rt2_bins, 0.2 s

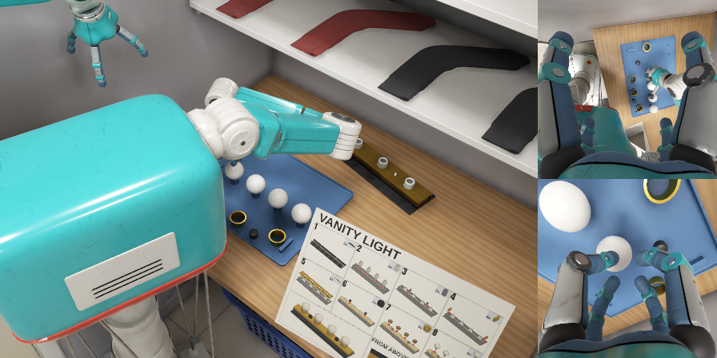R 246 -379 105, 0 -2 -100, 92 40 -1, 29, tips 0 -21 123, 21 0 123, 0 21 123, -21 0 123. L 272 -140 511, 32 -19 -93, 78 -50 37, 126, tips 0 73 123, 73 0 123, 0 -73 123, -73 0 123. Base. Camera -698 70 1157, 58 -36 -73, -51 -86 2

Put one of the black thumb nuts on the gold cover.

0 151 151 117 130 129 150 194 128 128 128 128 128 128 128 128 128 128 128 128 128 128 128 128 128 128 0 128 128 128 128 128 128 128 128 128 128 128 128 128 128 128
